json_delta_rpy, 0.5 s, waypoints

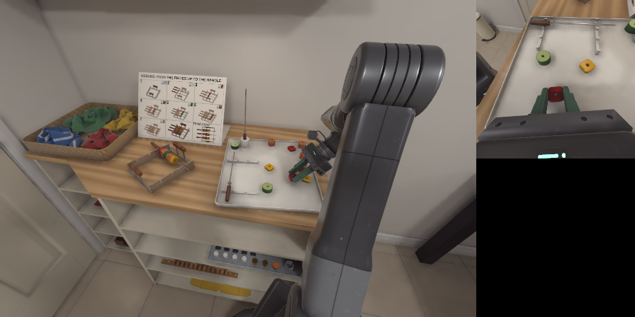R 440 240 158, -49 45 -75, 68 73 0, 29. Base. Head 40 39. Camera -102 56 673, 60 49 -63, 64 -77 0

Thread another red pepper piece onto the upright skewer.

{"arm": {"position": {"x": 8.7, "y": 40.5, "z": 94.8}, "rotation": {"roll": 0.0, "pitch": 0.2, "yaw": -7.1}, "grip": 0.17}, "head": {"pan": -0.1, "tilt": 0.0}}
